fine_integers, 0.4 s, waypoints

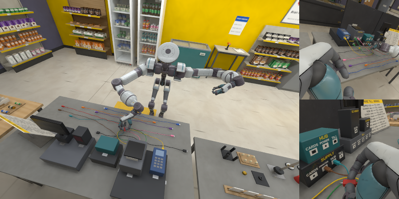R 932 -254 65, 62 7 -78, 31 -94 16, 0, tips 25 43 134, 28 71 136, 9 56 78. L 441 520 346, -20 -73 -65, -97 26 1, 10, tips 24 -36 133, 26 -80 135, 9 -55 93. Base. Camera 1491 18 1013, -74 -9 -67, -20 98 9
93155,-25372,6485,28739,5447,10184,0,2482,4310,13368,2763,7053,13618,890,5609,7832,44116,52027,34573,14426,-18777,6563,1034,2386,-3634,13296,2598,-7963,13517,874,-5453,9255,0,0,0

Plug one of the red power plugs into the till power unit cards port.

98459,-24530,6606,27453,256,9201,0,2782,6769,11944,3198,4655,12004,892,5611,7824,44110,52054,34555,14421,-18763,6585,1022,2392,-3646,13297,2587,-7953,13518,874,-5461,9186,-2,-1,-3
